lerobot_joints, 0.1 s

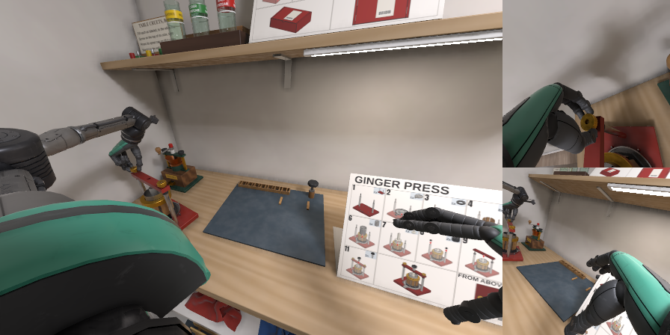R joints 66 65 -61 131 106 -29 -3, 374 0 272, -4 64 -77, 49 68 54, 96, tips 15 -12 123, 21 106 124, 4 106 125, -13 107 122, -28 104 102. L joints 56 111 -61 69 67 -88 90, 162 824 226, -1 0 -100, 62 -79 0, 21, tips 15 -29 124, 24 -66 125, 5 -65 125, -10 -40 60, -21 -40 54. Torso joints 294. Base. Head 46 26. Camera 98 66 526, 59 64 -48, 71 -70 -5
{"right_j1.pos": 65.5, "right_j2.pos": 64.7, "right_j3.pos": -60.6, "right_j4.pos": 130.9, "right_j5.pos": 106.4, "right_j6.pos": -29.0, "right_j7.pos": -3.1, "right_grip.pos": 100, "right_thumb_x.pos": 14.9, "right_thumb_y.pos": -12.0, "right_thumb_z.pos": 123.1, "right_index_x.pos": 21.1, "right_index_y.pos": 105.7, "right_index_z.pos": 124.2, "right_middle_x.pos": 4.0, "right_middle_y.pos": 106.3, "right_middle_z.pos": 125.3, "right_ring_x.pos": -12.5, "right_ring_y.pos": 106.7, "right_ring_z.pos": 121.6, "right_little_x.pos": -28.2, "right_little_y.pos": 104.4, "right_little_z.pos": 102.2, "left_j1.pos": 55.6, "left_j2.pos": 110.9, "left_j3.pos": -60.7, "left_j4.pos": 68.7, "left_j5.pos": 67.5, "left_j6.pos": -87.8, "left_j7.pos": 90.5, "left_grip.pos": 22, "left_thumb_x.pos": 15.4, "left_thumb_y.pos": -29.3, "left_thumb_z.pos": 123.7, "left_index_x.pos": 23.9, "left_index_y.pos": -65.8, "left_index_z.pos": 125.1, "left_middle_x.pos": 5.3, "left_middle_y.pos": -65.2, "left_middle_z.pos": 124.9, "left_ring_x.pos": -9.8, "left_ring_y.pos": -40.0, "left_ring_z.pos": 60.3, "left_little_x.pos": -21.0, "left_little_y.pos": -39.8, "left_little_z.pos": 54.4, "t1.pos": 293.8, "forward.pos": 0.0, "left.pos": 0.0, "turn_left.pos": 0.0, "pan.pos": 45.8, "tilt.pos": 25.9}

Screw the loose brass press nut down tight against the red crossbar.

{"right_j1.pos": 65.6, "right_j2.pos": 64.6, "right_j3.pos": -60.6, "right_j4.pos": 130.8, "right_j5.pos": 106.2, "right_j6.pos": -29.0, "right_j7.pos": -3.0, "right_grip.pos": 100, "right_thumb_x.pos": 14.9, "right_thumb_y.pos": -12.0, "right_thumb_z.pos": 123.1, "right_index_x.pos": 21.1, "right_index_y.pos": 105.6, "right_index_z.pos": 124.2, "right_middle_x.pos": 3.9, "right_middle_y.pos": 106.3, "right_middle_z.pos": 125.3, "right_ring_x.pos": -12.6, "right_ring_y.pos": 106.7, "right_ring_z.pos": 121.6, "right_little_x.pos": -28.2, "right_little_y.pos": 104.3, "right_little_z.pos": 102.2, "left_j1.pos": 61.4, "left_j2.pos": 120.2, "left_j3.pos": -69.4, "left_j4.pos": 78.4, "left_j5.pos": 72.7, "left_j6.pos": -69.6, "left_j7.pos": 70.0, "left_grip.pos": 7, "left_thumb_x.pos": 16.9, "left_thumb_y.pos": -46.3, "left_thumb_z.pos": 118.3, "left_index_x.pos": 22.7, "left_index_y.pos": -56.8, "left_index_z.pos": 122.5, "left_middle_x.pos": 5.3, "left_middle_y.pos": -56.1, "left_middle_z.pos": 121.5, "left_ring_x.pos": -9.8, "left_ring_y.pos": -40.5, "left_ring_z.pos": 57.6, "left_little_x.pos": -20.9, "left_little_y.pos": -40.0, "left_little_z.pos": 52.9, "t1.pos": 293.9, "forward.pos": 0.0, "left.pos": 0.1, "turn_left.pos": 0.0, "pan.pos": 45.6, "tilt.pos": 25.8}
